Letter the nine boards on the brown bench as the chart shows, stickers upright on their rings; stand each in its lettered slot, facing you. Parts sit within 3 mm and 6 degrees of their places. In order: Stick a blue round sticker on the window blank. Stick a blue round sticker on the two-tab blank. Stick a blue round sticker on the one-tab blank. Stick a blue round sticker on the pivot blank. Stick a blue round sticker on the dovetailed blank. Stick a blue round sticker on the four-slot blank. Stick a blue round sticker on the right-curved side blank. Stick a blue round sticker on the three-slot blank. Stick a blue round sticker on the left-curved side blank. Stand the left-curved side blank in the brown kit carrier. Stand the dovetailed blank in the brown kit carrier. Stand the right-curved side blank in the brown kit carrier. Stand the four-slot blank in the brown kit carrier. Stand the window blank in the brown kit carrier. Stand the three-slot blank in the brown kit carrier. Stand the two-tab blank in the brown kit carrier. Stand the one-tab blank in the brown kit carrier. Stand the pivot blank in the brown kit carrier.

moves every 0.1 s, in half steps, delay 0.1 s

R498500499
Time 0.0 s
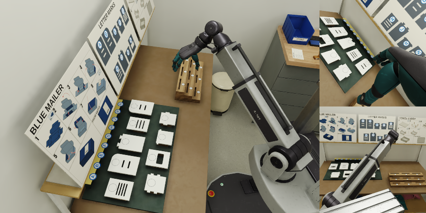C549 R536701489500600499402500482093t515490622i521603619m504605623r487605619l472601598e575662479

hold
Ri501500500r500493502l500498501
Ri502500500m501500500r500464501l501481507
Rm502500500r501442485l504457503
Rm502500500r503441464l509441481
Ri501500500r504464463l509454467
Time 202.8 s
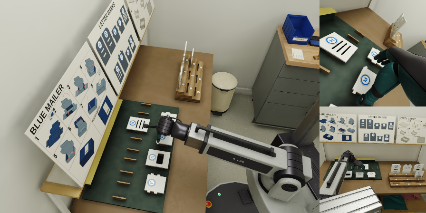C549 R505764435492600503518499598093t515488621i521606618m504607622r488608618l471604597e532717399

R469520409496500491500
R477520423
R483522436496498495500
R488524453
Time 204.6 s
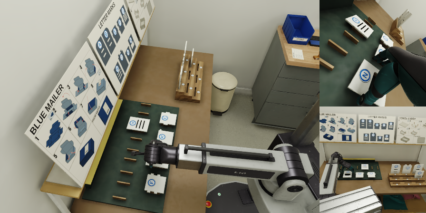C549 R498774408500600500518500598093t515488621i521606618m504607622r488608618l471604597e521723378

R496526500t500506500i500494502m500495501r500495501l500495503
R498520499t500509501m500492501r500492501
R500514500t500509500i500494502m500490501r500490500l500497502
Ri500495501m500494500r500495500l501497502
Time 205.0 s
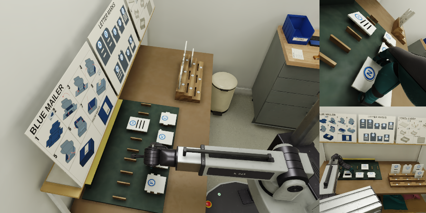C549 R498779408501600500517499599090t516495622i521600620m504600623r488600619l471599600e521728378

Rt499504501i500502499m500500501r500499500
Rt499509501i500501500m500499500r500498501
Rt500516501i500496501m500496500r500497501
Rt500517501m500495500
Ri500494502m500494501l500499500
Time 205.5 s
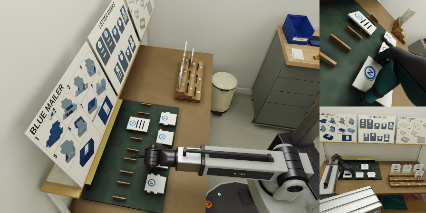C549 R498779408501600500517500599088t516497622i521601620m504600623r488600619l472596601e521728378

Rr500496501
hold
R498498503
R501480517
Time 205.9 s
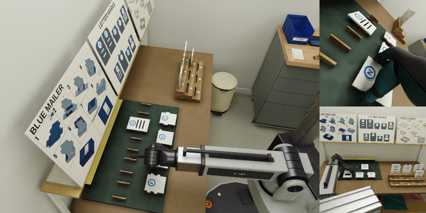C549 R498779408501600500517499599088t516497622i521601620m504600623r487599619l472595601e521728378

R507458539501500503500
R516444566501500505500
R523436586502500508500
R531436600501500510500
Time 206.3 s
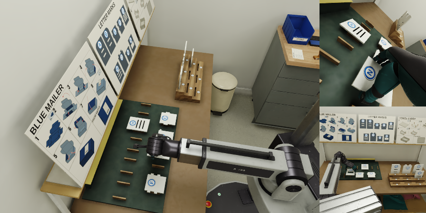C549 R500770419498600501517500599088t516497622i521600620m504600623r487599619l472595601e524722385

R536438606503500511500
R541442606504502512500
R546446605504502512500
R551450605506500513500
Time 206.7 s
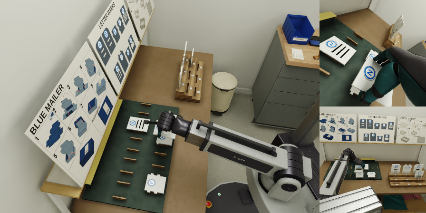C549 R508757441490599501517500598088t516497622i521600620m504600623r487599619l472595601e534711402

R556452604505500515500
R561454604507500516500
R563458604506500518500
R567462601506500520500
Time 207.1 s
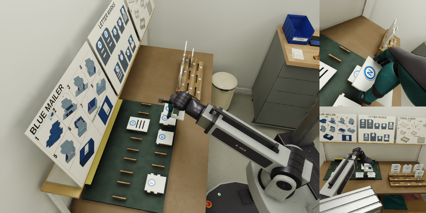C549 R522745467477597504517500599088t516497622i521600620m504600623r487599619l472595601e553703423

R570466601506500520500t499516501i500495501r501497501
R573470600508500521500
R575474599507502523500
R575480599508502526500
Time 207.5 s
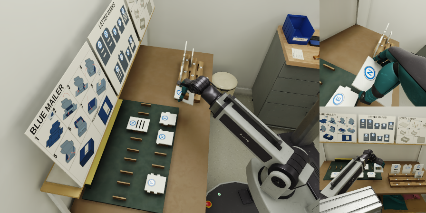C549 R535739486463593507516499599088t515497622i521600620m504600623r488600620l472595601e567700435

R576484602508500528500
R575490604509500531500
R570496608510500534500
R561506612509502538500
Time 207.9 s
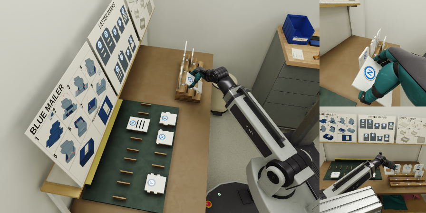C549 R551736509444582511516498599088t515497622i521600620m504600623r488600620l472595601e586702451

R552512615510502541500
R535520619512500542500
R518528621512500542500
R501532615510502541500
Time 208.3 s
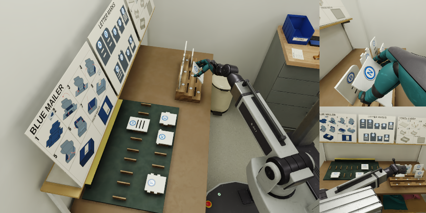C549 R560739537420557516517496599088t515497622i521600620m504600623r488600620l472595601e604715477

R486534604509502538500
R480534584507502530500
R477532565506502525500
R477530549504502521500
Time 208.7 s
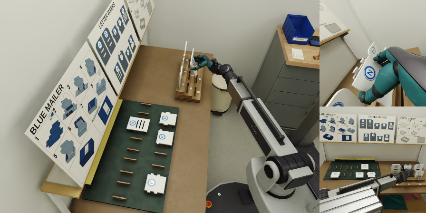C549 R556745556409536519518494598088t515497622i521600620m504600623r488600620l472595601e604730495

R477528538504502516500
R481528524503502511500
R488526516502502508500
R493516508501500505500
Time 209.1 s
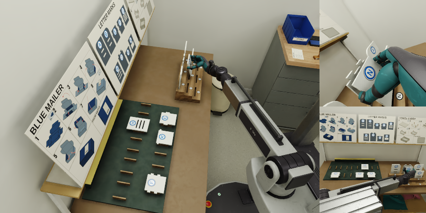C549 R553750563406528521520494598088t515497622i521600620m504600623r488600620l472595601e602737501

hold
hold
hold
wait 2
R496498495
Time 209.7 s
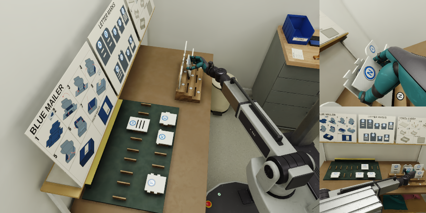C549 R553751563406526521520494598088t515497622i521600620m504600623r488600620l472595601e601740502

hold
R498496496
hold
hold
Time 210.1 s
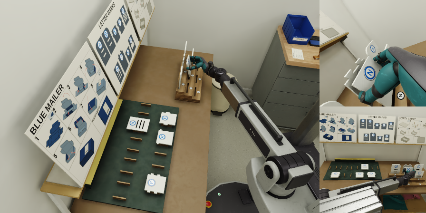C549 R553751563406526521520494598088t515497622i521600620m504600623r488600620l472595601e601739501

R499506497
R500512496502500501500
R501516494503500502500
R499514495503500502500
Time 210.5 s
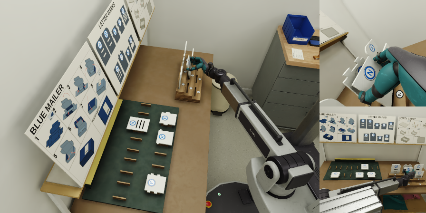C549 R553753562405525521520493598088t515497622i521600620m504600623r488600620l472595601e601742501

R496512495502500504500
R493510496503502507500
R495506492
R497502489501500503500t501516501i499496501m501494500r499497501
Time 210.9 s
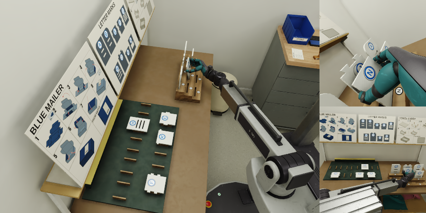C549 R552756562405522522521492598088t515497622i521600620m504600623r488600620l472595601e601745500

R499500495496498502500
R499502502493496503500
R498502503492494502500
R499502502493494503500
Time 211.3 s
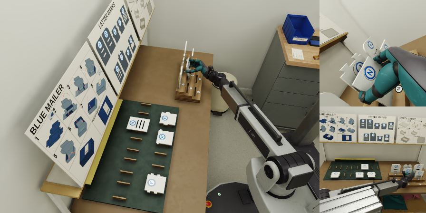C549 R552756562404521519519495598088t515498622i521601620m504600623r487600620l472595601e601746500

R509506501497498512500
R516508500499500521500
R513506498500500516500
hold
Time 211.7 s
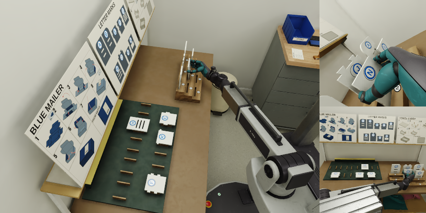C549 R555757562402511517517499598088t516498622i520601620m504600623r487600620l472595601e604750502

hold
hold
R504506498500500507500
R509512496503500514500
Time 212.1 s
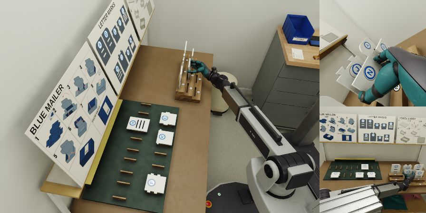C549 R555758562402508517517500598088t516498622i520601620m504600623r487600620l472595601e605752502

R509514496504500516500t500516501r501497501
R507512497503500514500t500512501i500497501m500495501r501498500l500499501
R504508498500500507500t500504500i500499500m500498500r500499500l500500501
Rt500499500i500501500m500501500r499500500
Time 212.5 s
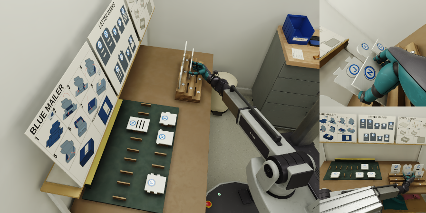C549 R557760562402499517518499598089t516497622i521601620m504600623r487600620l472595602e606758502

Rr500501500l500503498
Rt500499500i500501500m500501500
R498500499m500501500r500502500l500503498
Rt500498500i500503499m500503500r500500501l500503498
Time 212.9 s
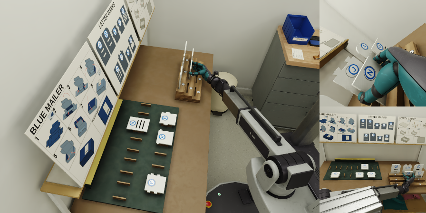C549 R557760562402499517517499598092t516495622i521602619m504602623r487602620l472598600e606758502

Rt500492499i500506497m500506499r500507498l500506497
Ri500505498r500506498
Ri500502499l500508495
R505496496501500498500i501499500l500504497
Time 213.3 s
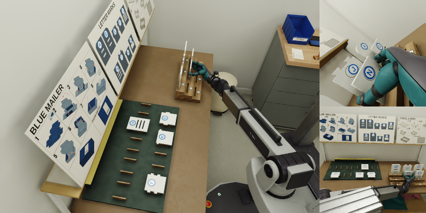C549 R557761562402499517517500598093t516488621i521608617m504607622r487607618l472603597e606758502

R525490489498500492500l500503498
R540486477496500479500t499500500
R539482458494500464500l499500500
R527480437491500453500t500502501i500498501m500498501r500498501l500498501
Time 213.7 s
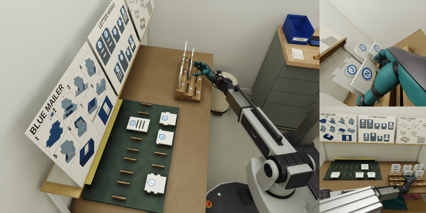C549 R563759559402510517517500598093t515487621i522606617m504607622r487608618l472608594e611754500

R512480418490500447500t500504501i499500500m500499500l500495504
R494480405490500447500t500501500i500501500m500499500r501500500l500497502
R474480393492500448500i500499501r500499501l500498501
R456480387491498450500t500505501i500497501m500498501l500498501
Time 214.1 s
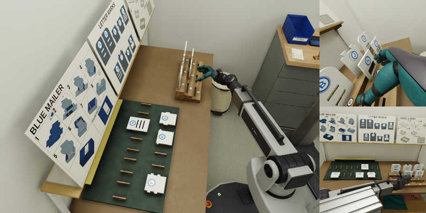C549 R565756541413546516518500598093t515490622i521606618m504606622r488607619l472604597e612736483

R439482384490498452500t500512502i500494501m500496501
R429486385492498455500t500499500i499500500m500501500l500500501
R418488388493498458500i500501500m500501500
R410492394493498461500i500500501m500502500r500501500
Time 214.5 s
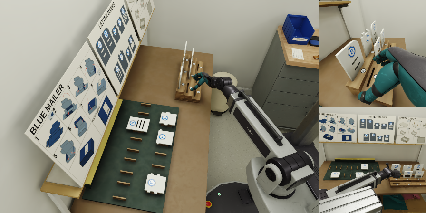C549 R552754513436576512518500598093t515492622i521604619m504605623r487606620l472602598e592719457

R401496401493498465500i501500500
R394500405492498467500i500501500
R390504412494498468500
R385508416494498471500r500499500
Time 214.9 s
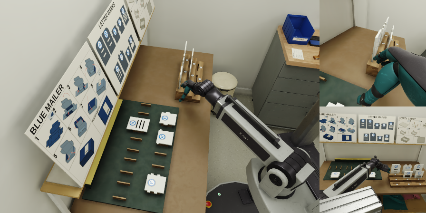C549 R532754494457590509518499598093t515490622i521604619m504606623r487607619l472602598e568713443

R383514420493498473500
R381518426492498474500
R380522432494498475500
R377526437494498475500
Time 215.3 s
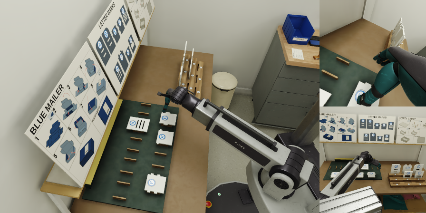C549 R508758478475597505518499598093t515490622i521604619m504606623r487606619l472602598e539712433

R378530443493500477500
R383534450495500478500
R397536458497498482500
R412534468497498486500
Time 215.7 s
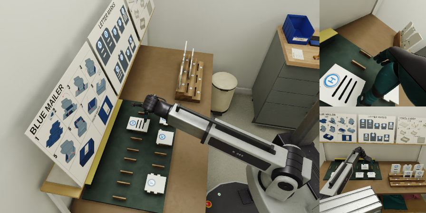C549 R486764468490600502518499598093t515490622i521604619m504606623r487606619l472602598e515715428

R429532478497500489500
R445532483496500491500
R461530488497498493500
R472526492499498495500
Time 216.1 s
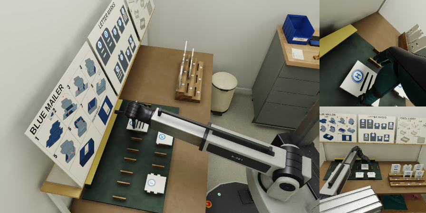C549 R473771463499600500518500598093t515490622i521604619m504606623r487606619l472602598e496720425

R486516496
hold
hold
hold
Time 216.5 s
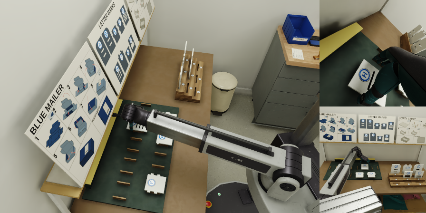C549 R470774462501600500517500599093t515490622i521604619m504606623r487606619l472602598e492723425

hold
hold
R499500502
R501500503
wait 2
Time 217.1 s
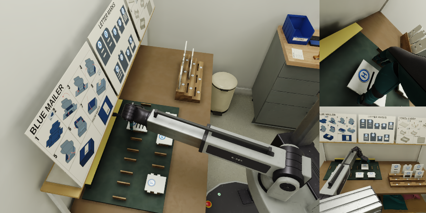C549 R470774463501600500517500599093t515490622i521604619m504606623r487606619l472602598e492723425

R499514497
R500526496498500499500t500502500i500498501m500498500r500498500l500498501
R500526496t500505500i500495502m500494500r500494500l500496502
R498520499t500508500i500492502m500491500r500491500l500494503
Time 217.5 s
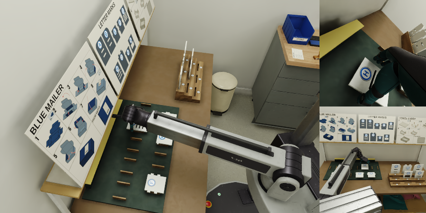C549 R471778462501600499517501599093t515492622i521602620m504603623r487603619l472600599e492726425

R498514499i500496501m500495500r500495500l500495503
Rt500505500i500498501m500495500r500495500
Ri500505498m500499500r500499500
Rt500508501i500501500m500498500r500498500
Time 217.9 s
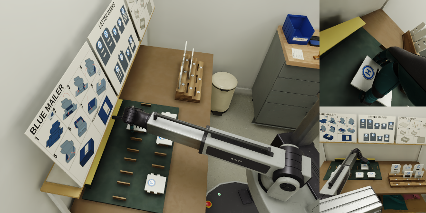C549 R471780462501600499517501599086t515497622i521599621m504598623r487597619l472595602e492728425

Rt500514501i500498500m500496500r500497501
Rt500515501i500495501m500495501
Rt500516500i500495501m500493500r501496501
Rt499515500
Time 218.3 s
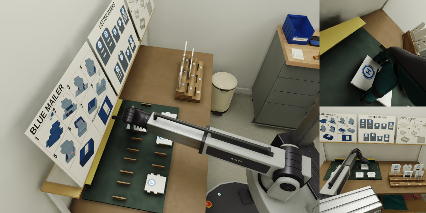C549 R471780462501600499517501599084t516500622i521599620m504598623r487598619l472595602e492728425

hold
R502498501501500503500
R518478509501500505500
R539454517502500508500
R562434528503500514500
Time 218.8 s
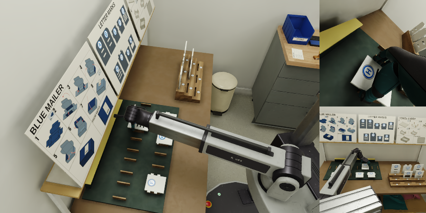C549 R473777463498600500517501599084t516500622i521599620m504598622r487598619l472595602e495726426

R582424538506500518500
R597424545506500518500
R601428549505500519500
R603432550505500519500
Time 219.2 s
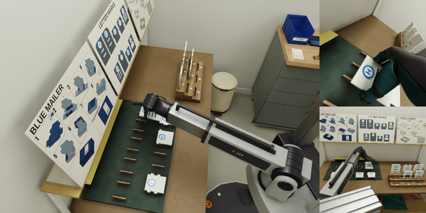C549 R491761472485599503517500599084t516500622i521599620m504598622r487598619l472595602e516715430

R603436550506500520500
R603440553507502523500
R606444557507502523500t498514500
R606448560506500525500
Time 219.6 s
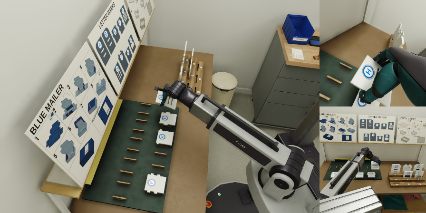C549 R513747484469595507517499599084t516500622i521599620m504598622r487598619l472595602e543706436

R605454561508500526500
R605460566509500531500
R604468572510500534500
R599480581511500539500
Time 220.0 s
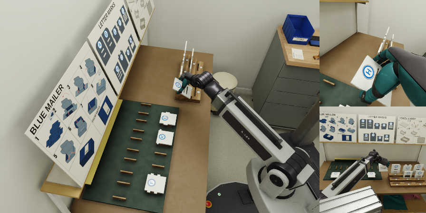C549 R535737498449585511517498599084t515499622i521599620m504598622r487598619l472595602e571702444

R588494586511500544500
R565512586512500549500
R540530585512500549500
R513544576512502547500
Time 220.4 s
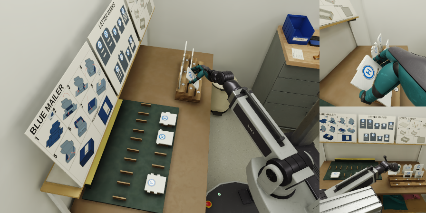C549 R551736517423562516517496599084t515499622i521599620m504598622r487598619l472595602e595710457

R492552563511502544500
R481550547509502536500
R478546533507502527500
R480540518504500521500
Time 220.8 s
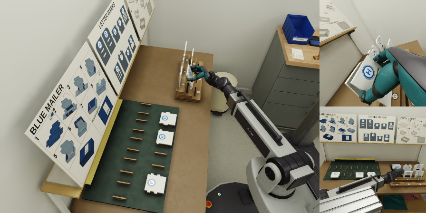C549 R550745530409536520519494598084t514499622i521599620m504598622r487598619l472595602e600729468

R485534510504500516500
R492520505
R495506501501500503500
R497500498i500497501m501493501
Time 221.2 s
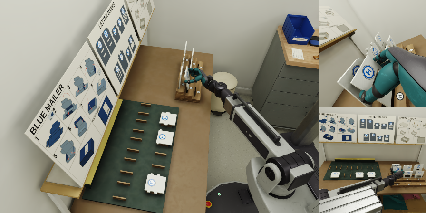C549 R548751532406526521520493598084t514499622i521599620m504598622r487598619l472595602e598739471

hold
hold
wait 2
R497498498
hold
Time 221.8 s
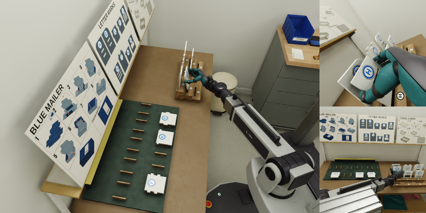C549 R547751532406526521520494598084t515499622i521599620m504598623r487598619l472595602e598739471

Rt500515501r500497501
hold
hold
R499506497
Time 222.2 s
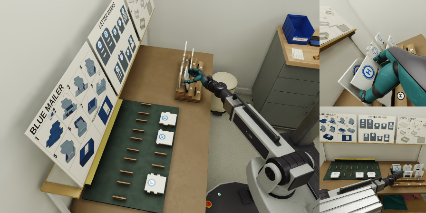C549 R547751532406526521520494598084t515500622i521599620m504598623r487598620l472595602e598739471

R499514495
R500516493
R499516495502502501500
R498514496503502502500
